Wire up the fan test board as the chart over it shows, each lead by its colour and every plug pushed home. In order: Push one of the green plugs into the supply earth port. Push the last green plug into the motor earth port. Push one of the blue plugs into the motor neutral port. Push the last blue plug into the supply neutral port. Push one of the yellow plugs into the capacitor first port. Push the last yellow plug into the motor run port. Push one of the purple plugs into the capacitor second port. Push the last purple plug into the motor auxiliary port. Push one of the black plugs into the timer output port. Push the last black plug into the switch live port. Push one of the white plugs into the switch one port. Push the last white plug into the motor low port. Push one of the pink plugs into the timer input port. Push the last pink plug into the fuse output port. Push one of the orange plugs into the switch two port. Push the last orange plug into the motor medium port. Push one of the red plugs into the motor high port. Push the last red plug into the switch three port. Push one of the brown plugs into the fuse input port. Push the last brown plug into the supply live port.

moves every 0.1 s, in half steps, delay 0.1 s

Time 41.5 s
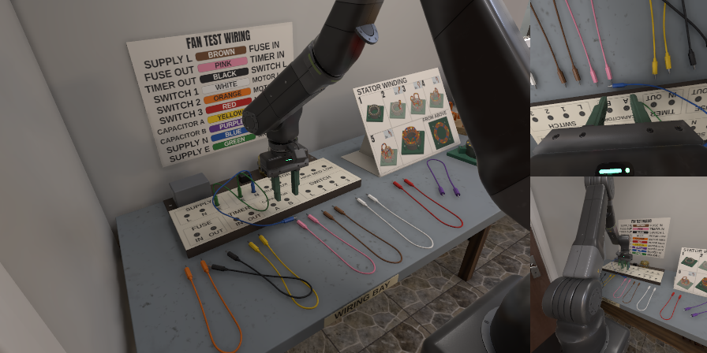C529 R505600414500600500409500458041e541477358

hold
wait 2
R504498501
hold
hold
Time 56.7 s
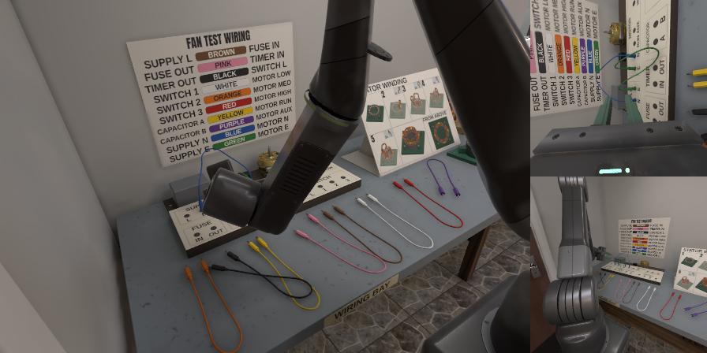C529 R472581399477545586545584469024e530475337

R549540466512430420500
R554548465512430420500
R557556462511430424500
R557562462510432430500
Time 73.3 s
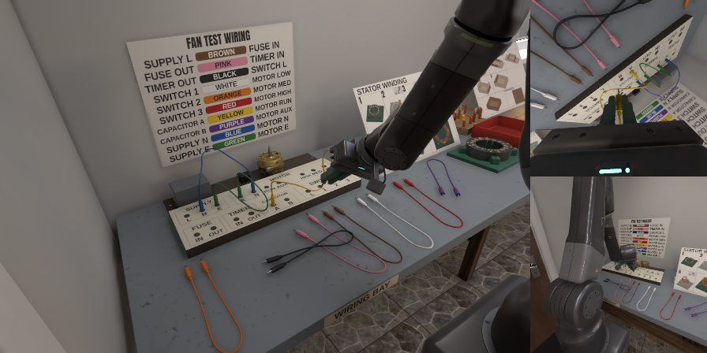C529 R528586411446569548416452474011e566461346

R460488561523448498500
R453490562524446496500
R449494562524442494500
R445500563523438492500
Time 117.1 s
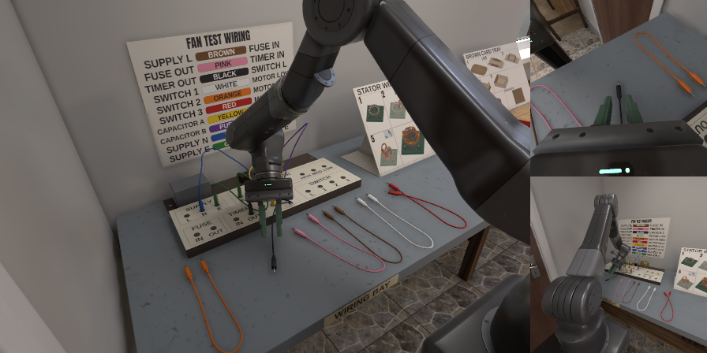C529 R494608382500576435400500501024e530493369

R501546461500498500500
R501538473
R502526486
R504516495
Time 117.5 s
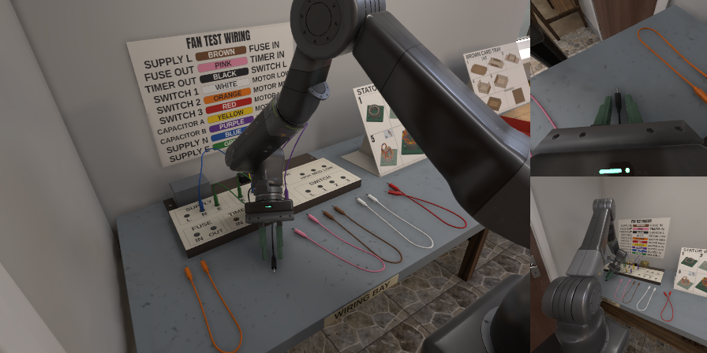C529 R494617375500576435400500500024e525496368

hold
hold
R501498498500500500476
hold
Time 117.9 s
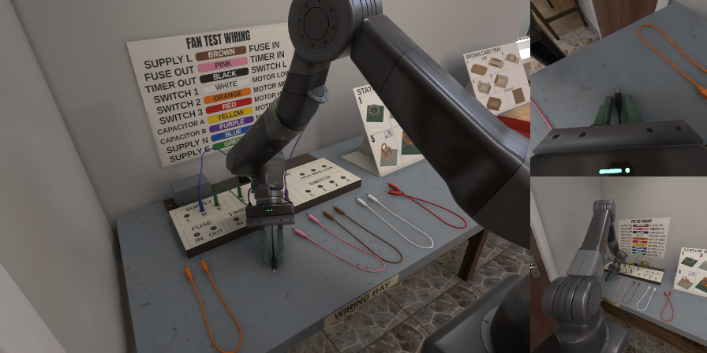C529 R494619375500576435400500500024e524498369

hold
hold
hold
hold
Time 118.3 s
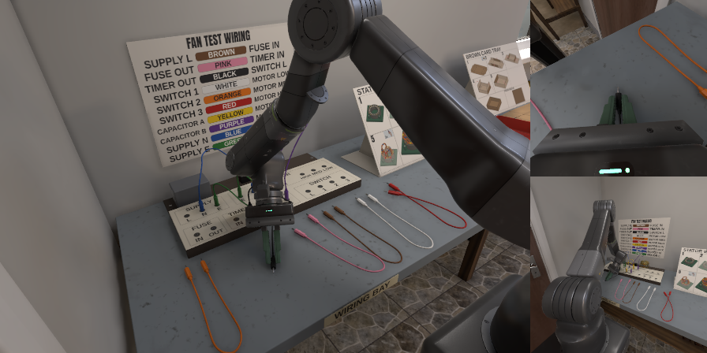C529 R494619375500576435400500500011e524498368

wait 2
R502480501
R501456502
R504428507501500504500
R508408515502500509500
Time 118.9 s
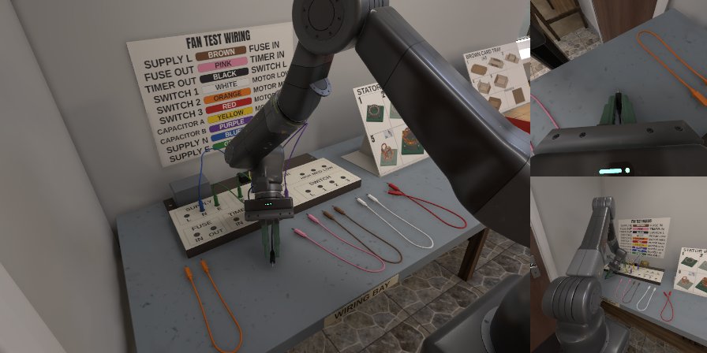C529 R494613375500576435400500500011e526495367

R517400528504496522500
R525400543510492536500
R532404557519488551500
R538408565526482563500
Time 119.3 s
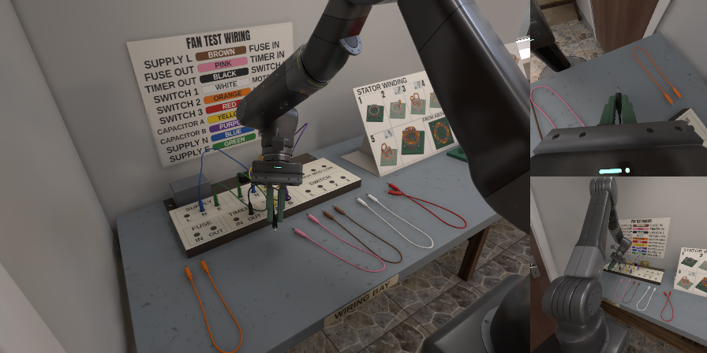C529 R497592383486578439402479495011e539481363

R539418567535476568500
R539428567543472568500
R537442567550468564500
R539456567556466560500
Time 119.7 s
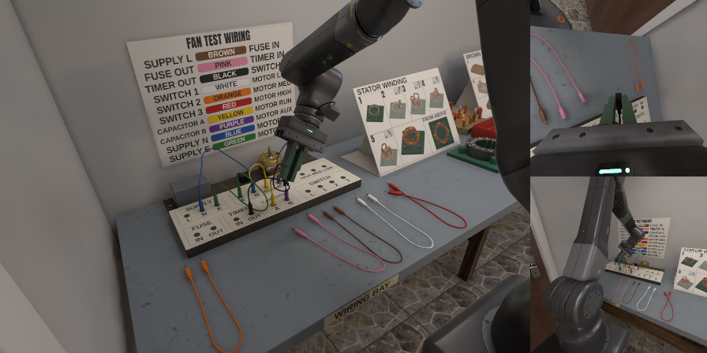C529 R506575398456578456427440467011e558469358

R537472567561464555500
R537486569563464547500
R538504571566466540500
R539520574567468534500
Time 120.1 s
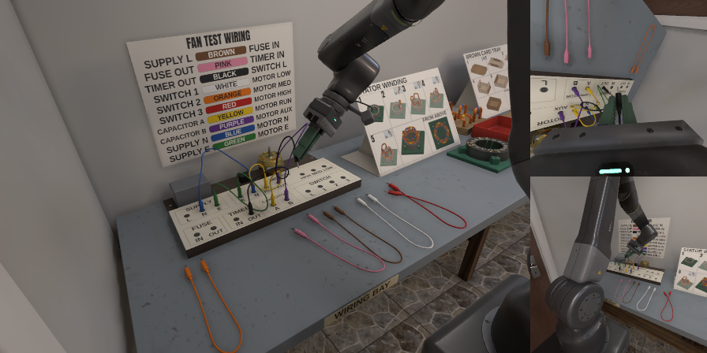C529 R513570413436573476465444425011e569466358

R541538576567470527500
R540552578563474520500
R538566577555480511500
R532574569544484506500
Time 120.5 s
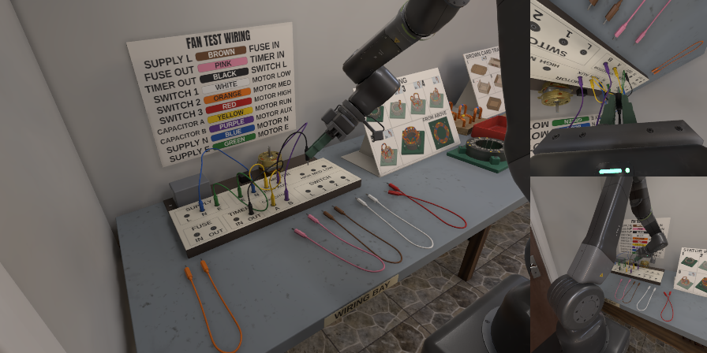C529 R522580430426567494491481402011e574470368

R516576546528490504500
R499576525516496502500
R490566507
R485554500502500499500
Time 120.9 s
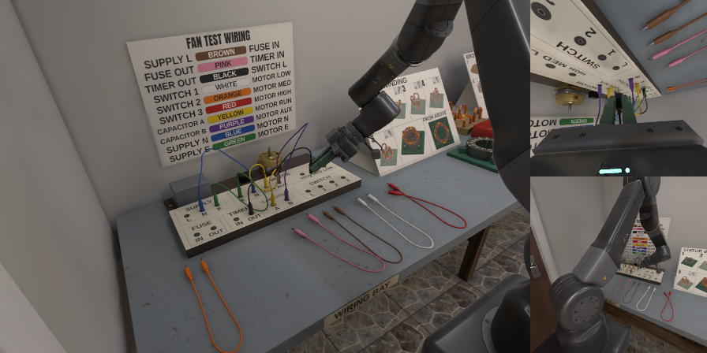C529 R524596439424565501498499400011e574480381

R488536497
R493520496
R499508498
hold
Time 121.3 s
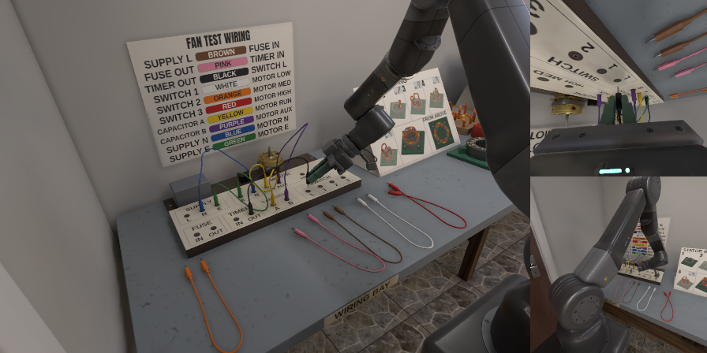C529 R522603439425566502497500400011e572485386

hold
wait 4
R499506498501500502500
R499514498503500503500
R501520498
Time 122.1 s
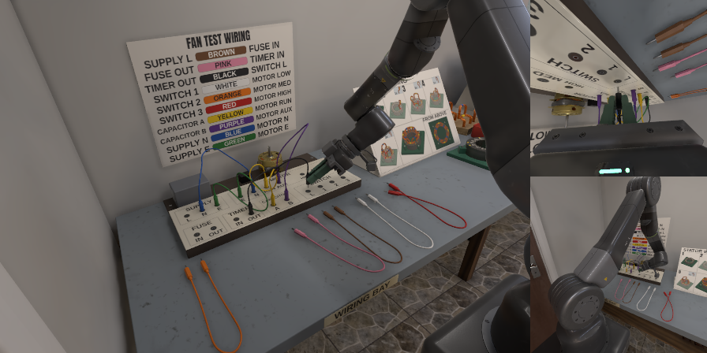C529 R522604439424565502497500400011e572486387

R501518498502500501500
R501516498
R499518498
R499522498501500496500
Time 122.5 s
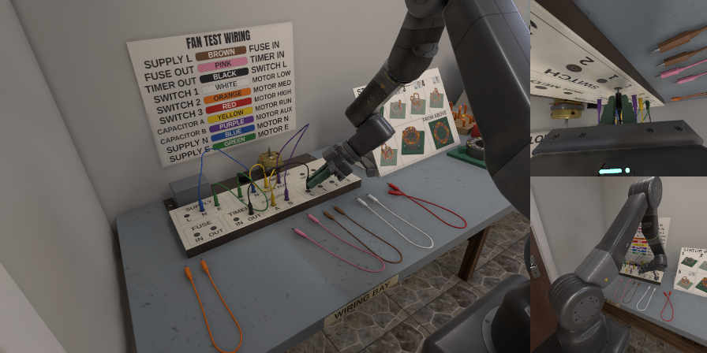C529 R522608439424564503497501400011e572488389

R497520497
R497520497499500496500
R499510498
R499504498
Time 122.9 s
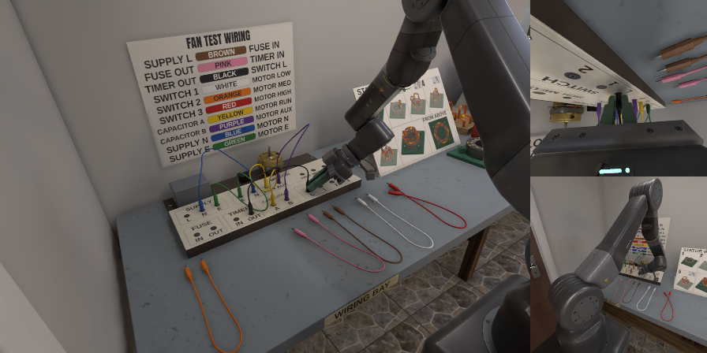C529 R522610439424565503498502400011e572490391

R501498498500500500500
hold
hold
R501498498500500500513
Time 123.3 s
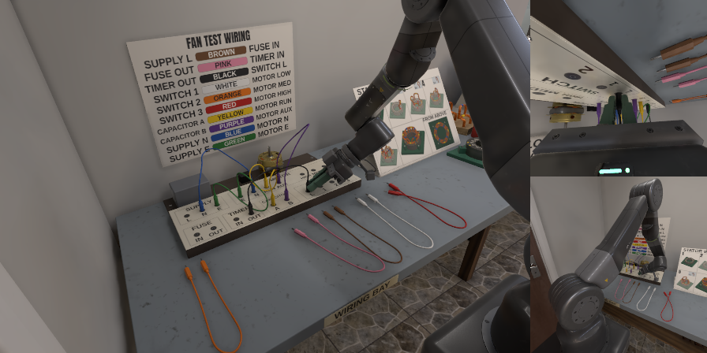C529 R522610439424564503498501400011e572490391

hold
hold
hold
R501494498
R509484498
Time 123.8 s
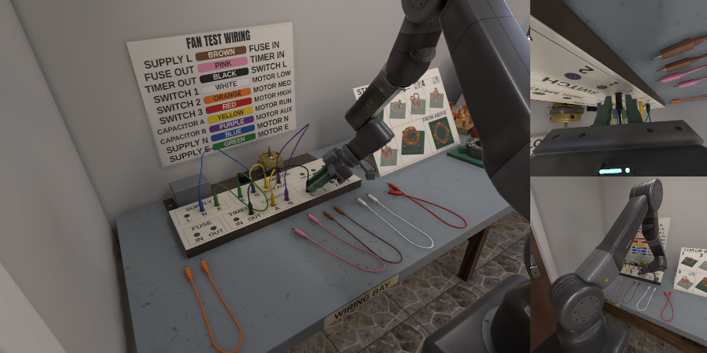C529 R522610439424564503498501400024e572490391

R518468497
R534440497
R547416497
R554404494498504499500
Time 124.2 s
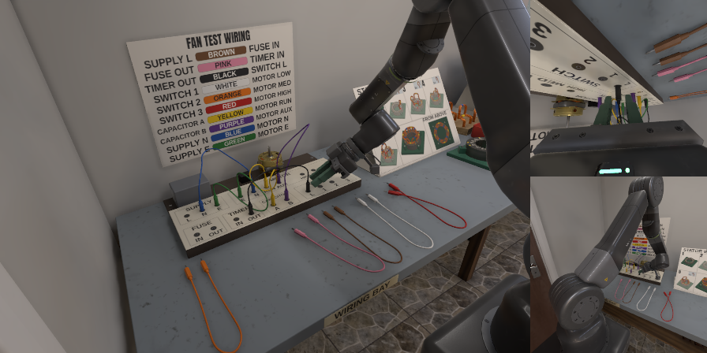C529 R526603439424564503498501400024e575485387

R554406493493510502500
R549434487477528508500
R543470481460548516500
R536500477446564522500
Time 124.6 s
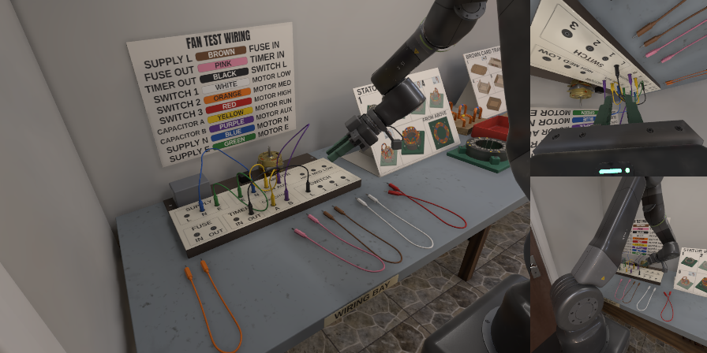C529 R538585437423563506487494401024e583474375

R529514477436574528500
R525520478431580530500
R523520479431580532500
R523518479432578533500
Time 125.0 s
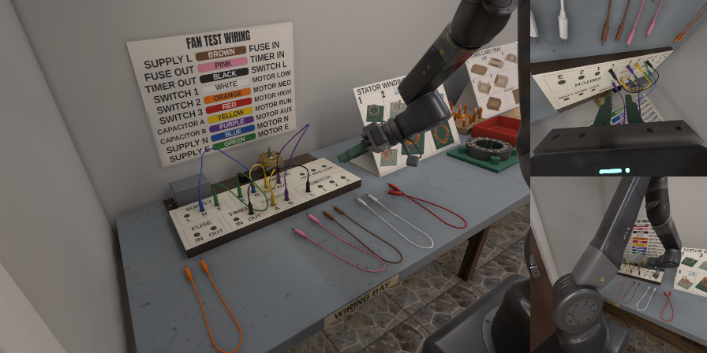C529 R545587433419553525444442441024e590472374

R520518481432578535500
R520518481433578539500
R520518481433578539500
R522518481434578542500
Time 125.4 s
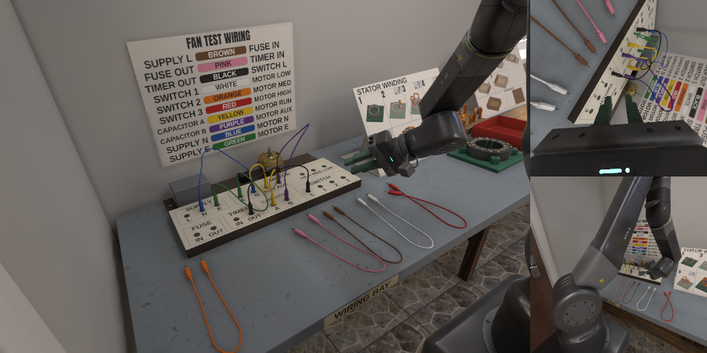C529 R549591429425550543447416504024e593472373

R520516481435578544500
R522518481437578545500
R523518479439578545500
R523520479443580548500
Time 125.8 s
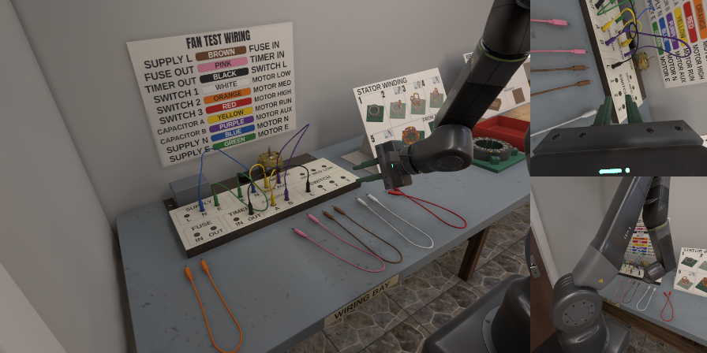C529 R554595426439553559495424564024e594471372

R525520478445580549500
R527522477447580547500
R527524477452578545500
R523524477460568538500
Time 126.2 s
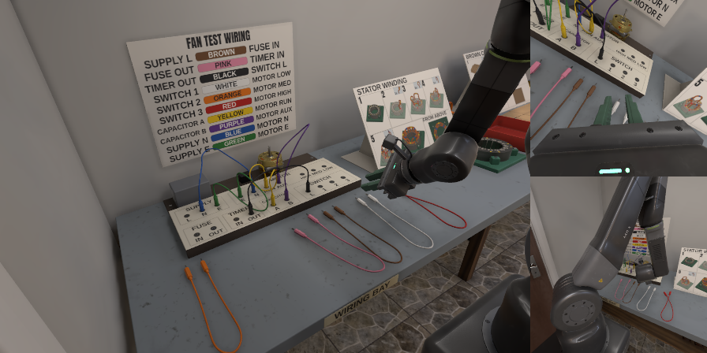C529 R559600421457561566560465572024e594471371

R521520479470554531500
R515512484480538519500
R511508491488522511500
R504502495495510505500
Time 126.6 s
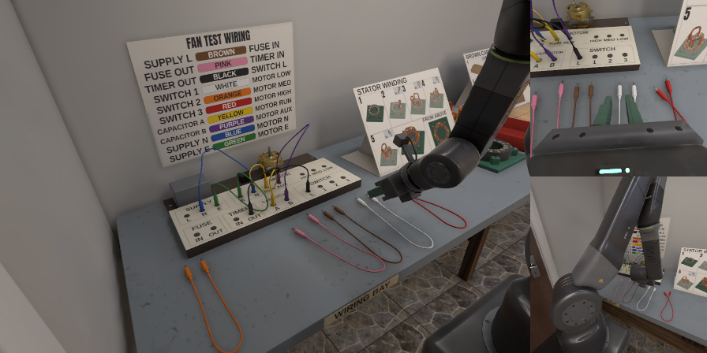C529 R564604417470568566590497544024e594471372

hold
hold
hold
hold
hold
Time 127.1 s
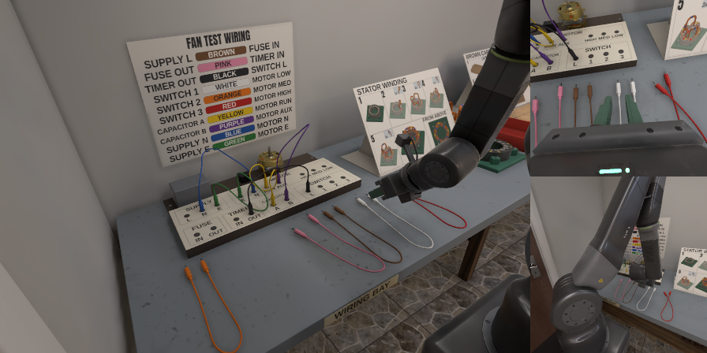C529 R564605417471570566591500540024e594471372

hold
R498500499
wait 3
R495510511
R488522526
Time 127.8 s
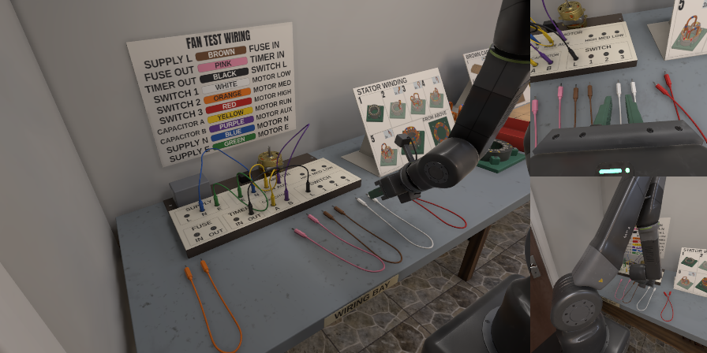C529 R564605417471569566591500540024e593472373

R481536538
R479544544
R481544536498500499500
R487536523
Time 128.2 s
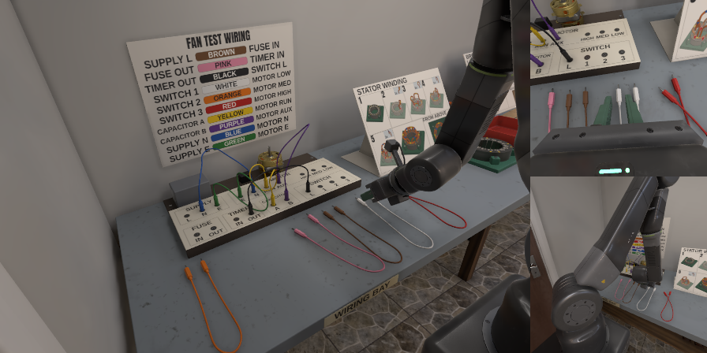C529 R561612425471570566591500540024e591479382

R493524510
R497514503
R498506499
hold
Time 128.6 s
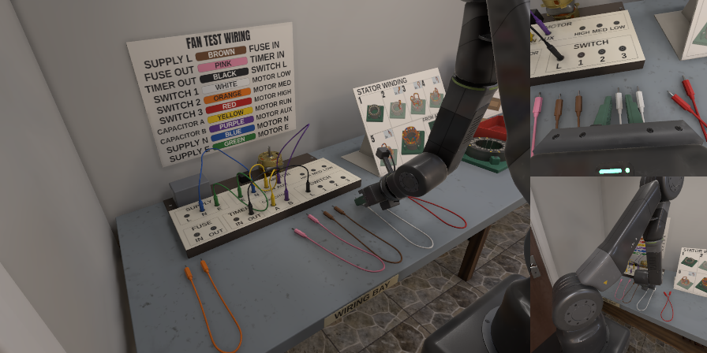C529 R559618429471570565591500540024e590484388

R501498498
R501498498500502500476
hold
hold
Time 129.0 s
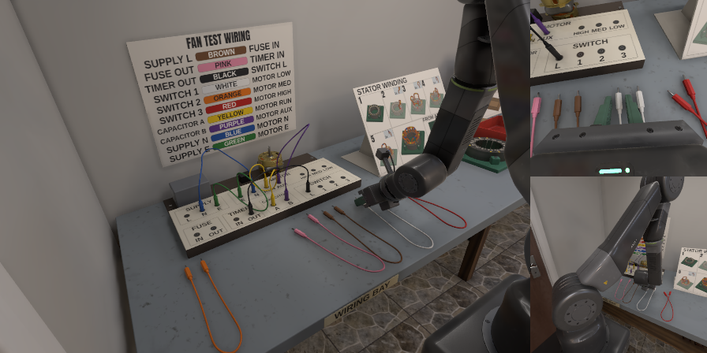C529 R559619429472570565592500540024e590485388

hold
hold
hold
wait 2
R499480496
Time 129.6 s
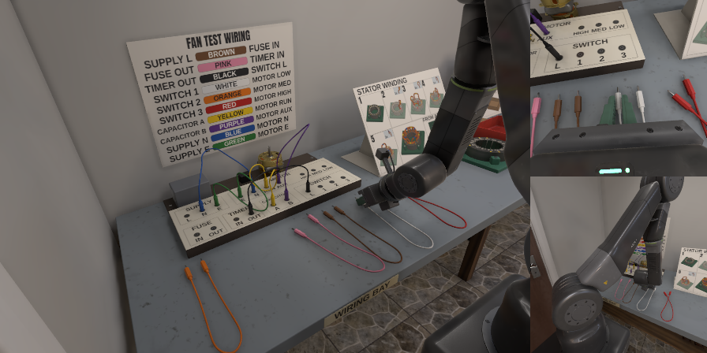C529 R559619429472570565592500540011e589485388

R499460496502498501500
R499436496502496499500
R497422497504490495500
R489426501512472480500
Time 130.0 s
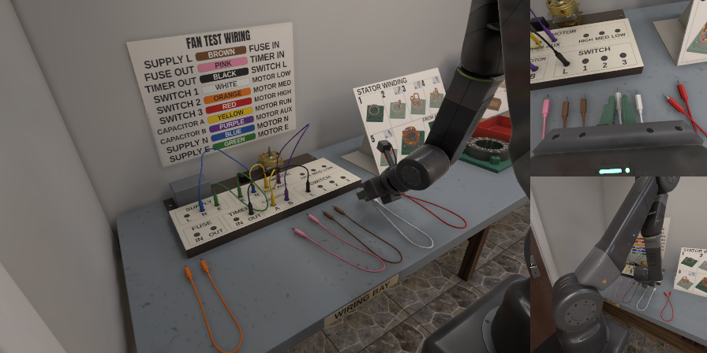C529 R559611428471570566591500541011e589478380

R483440508522454467500
R478458512532436455500
R475470514538424448500
R475478516543420446500
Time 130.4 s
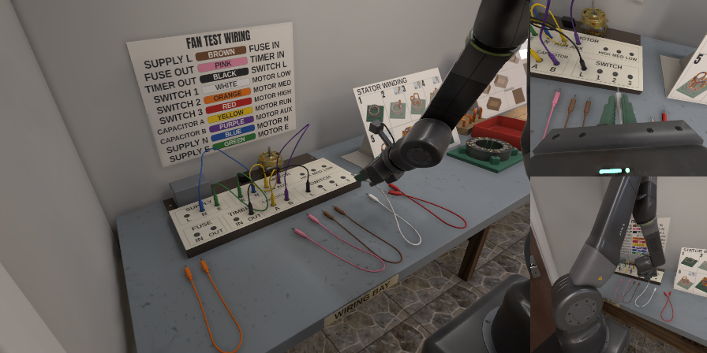C529 R555598430465567565571473565011e587468367

R475480514543418444500
R478482510546420442500
R478484510547420443500
R480486511547420443500
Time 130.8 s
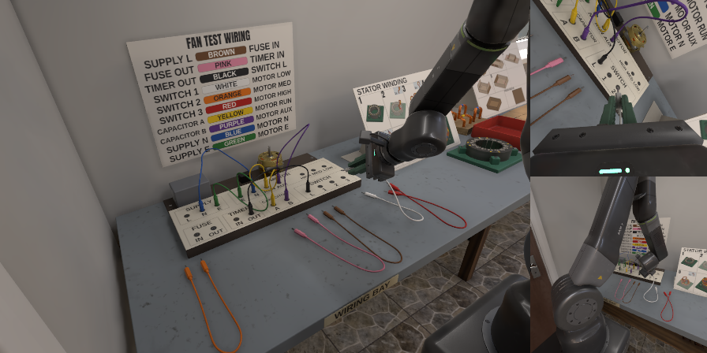C529 R550594433453563562505432573011e586467366

R480488511547420445500
R481488509549422445500
R479490509551422446500
R478490510551420446500
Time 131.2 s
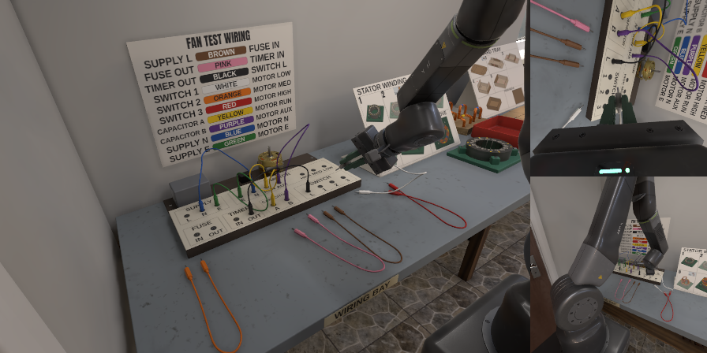C529 R546591436445564554441425529011e584467365

R478490512550420448500
R478490512552420450500
R476492512552420450500
R473498513551424454500
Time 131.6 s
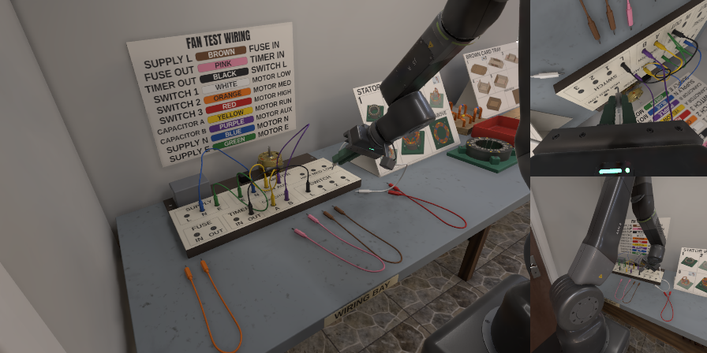C529 R541589439441567544420456460011e581468366

R473506515544434461500
R475526516530454473500
R478546512516474486500
R481554509508488494500
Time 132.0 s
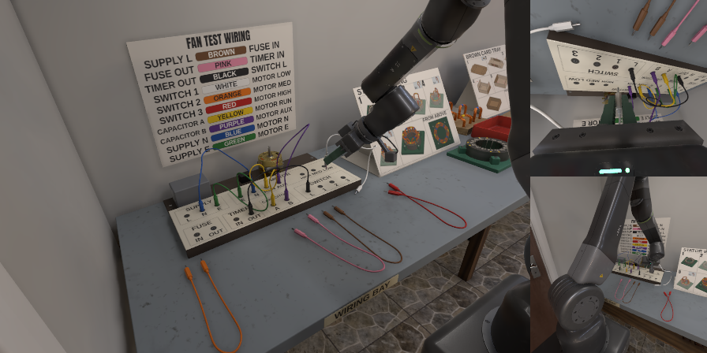C529 R536592442441572537443496418011e576470369

R486550506
R493536502
R498520501
R498508499
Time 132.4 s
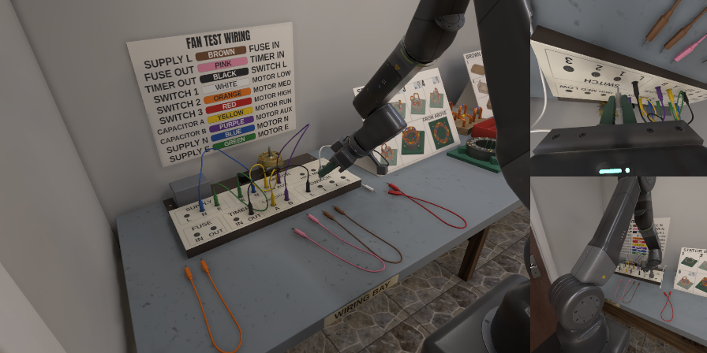C529 R532602444441572537448500415011e574477377

hold
hold
hold
hold
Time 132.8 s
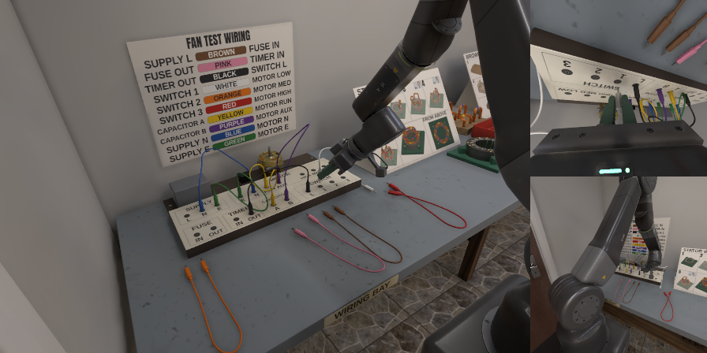C529 R532603444441572537448500415011e573478378

hold
hold
hold
hold
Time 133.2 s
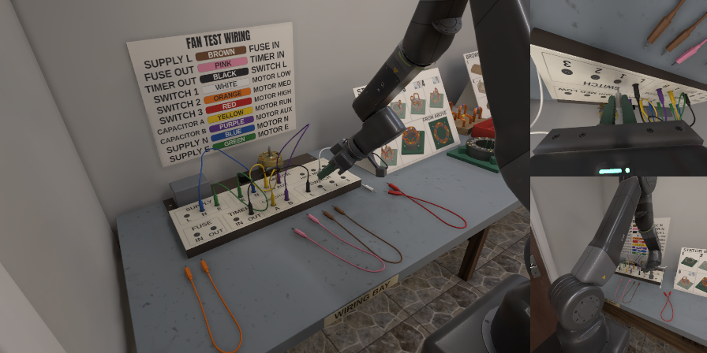C529 R532603444441572537448500415011e573478378

hold
hold
hold
hold
R503506497503498505500
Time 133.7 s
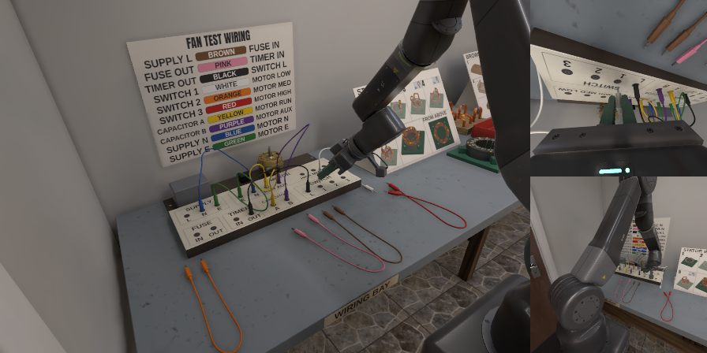C529 R532603444441572537447500415011e573478378

R504512495506500508500
R503512497507500506500
R501508498
R501510498
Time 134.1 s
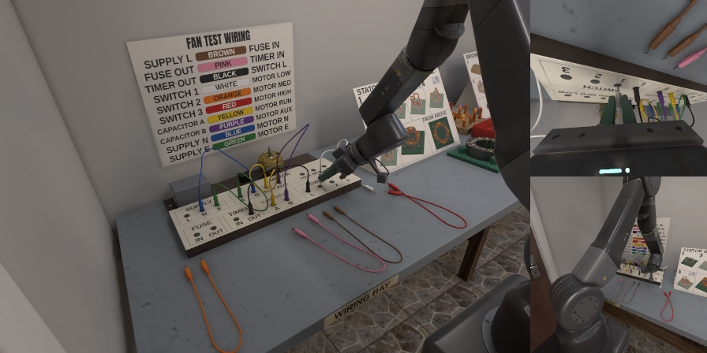C529 R533606444438568539448501415011e575480381

R501512498
R501514498
R501516498
R498522499499500498500
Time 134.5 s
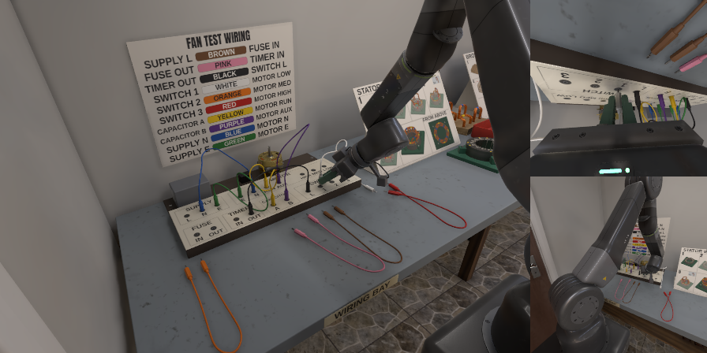C529 R533608444438568539448501415011e575481383

R498522499497500497500
hold
hold
R501504498
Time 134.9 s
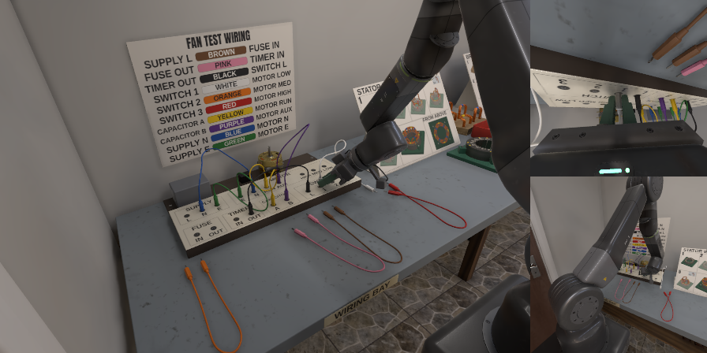C529 R532610444438568538448500414011e575483385

R501498496501502498500
R503496497
R503496497500500500500
hold
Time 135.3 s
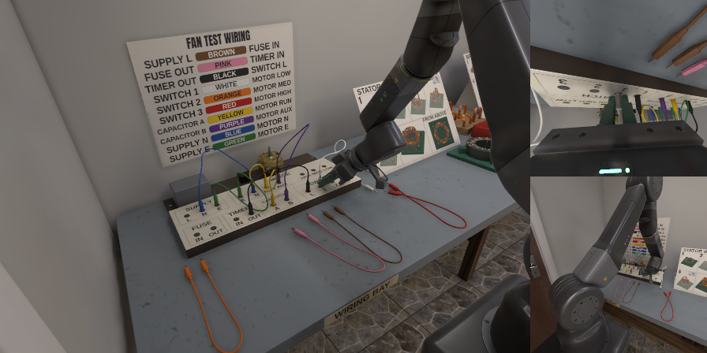C529 R532610444438568539447501415011e575483384

hold
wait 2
R503496497500500500513
hold
hold
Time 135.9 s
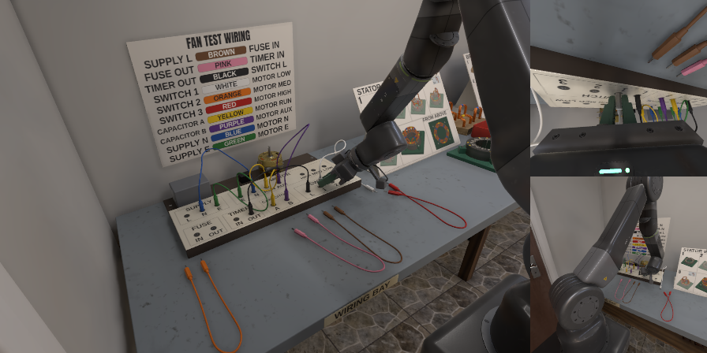C529 R532610444438568538448500415011e575483384

hold
hold
hold
R499498498
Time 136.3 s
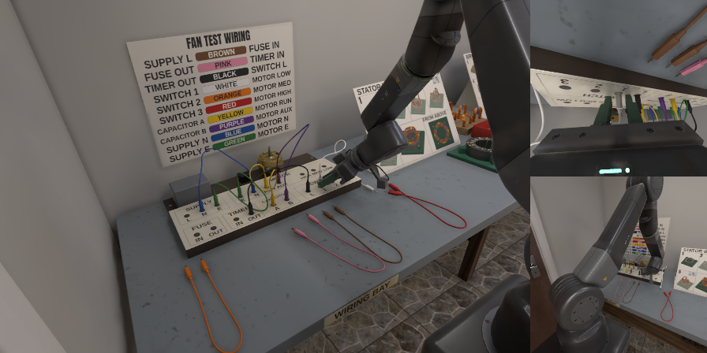C529 R533610444438568538448500415024e575482384

R506486493
R515468490
R528438481
R539416474
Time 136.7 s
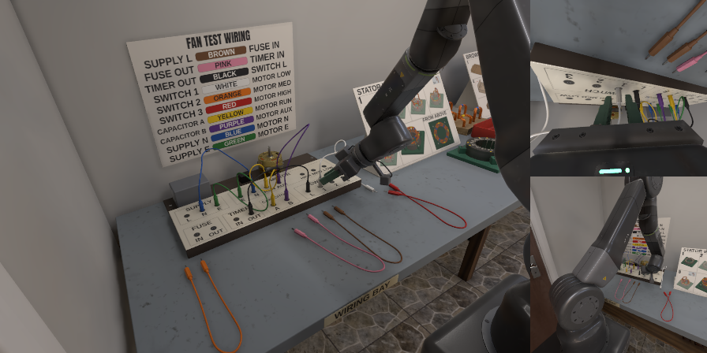C529 R535605443438568538448500415024e576480382

R546404471498498499500
R546408478494498500500
R543442496477494502500
R540482513459488499500
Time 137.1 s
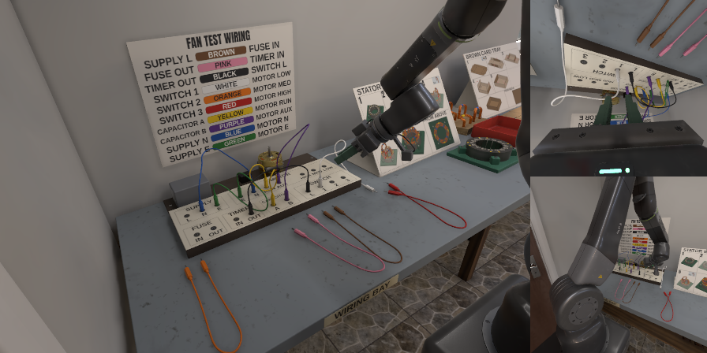C529 R544586438437569535449497414024e582467366

R537518525443484490500
R535534529432484476500
R534540528430488459500
R530538527434492446500
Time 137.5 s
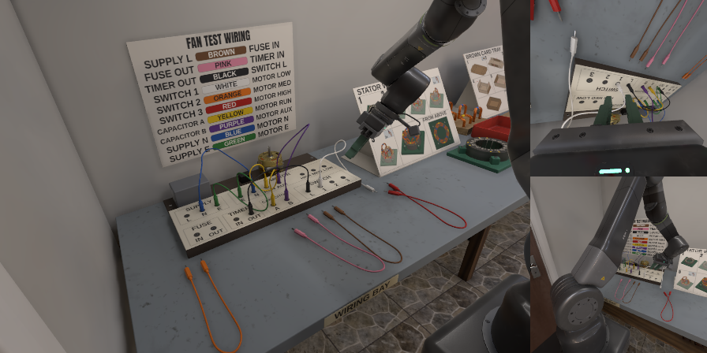C529 R553590443444583495455465418024e583474375

R528536527443500432500
R528536527450504421500
R526534526458510413500
R526534526469516412500
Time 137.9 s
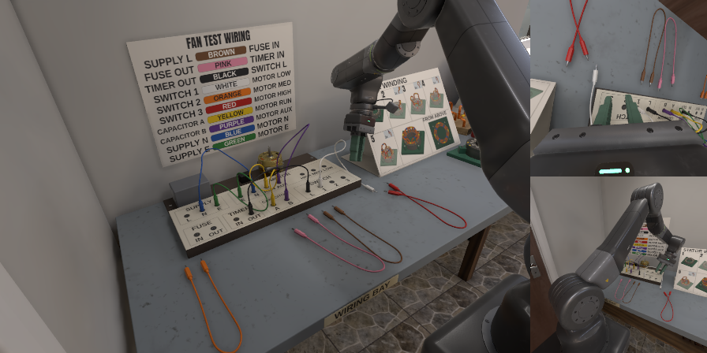C529 R559597449490590458434462435024e571492393

R523530523480516424500
R518524518490514439500
R511516512495510459500
R507510506498504477500
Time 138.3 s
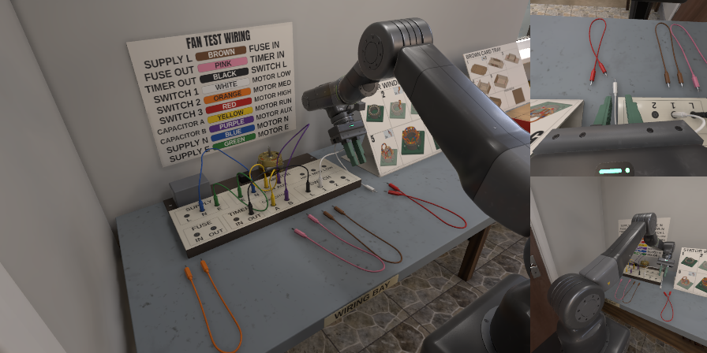C529 R564603454529579446415494447024e559514403

R504506501499502487500
hold
hold
hold
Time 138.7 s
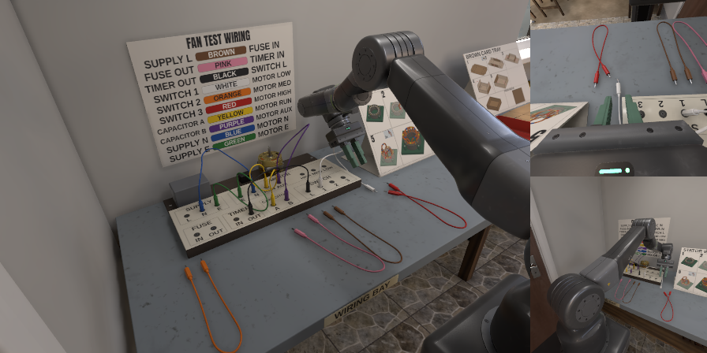C529 R564604455534576444414500448024e557519405

hold
R505512489
R513526477
R522540467501500502500
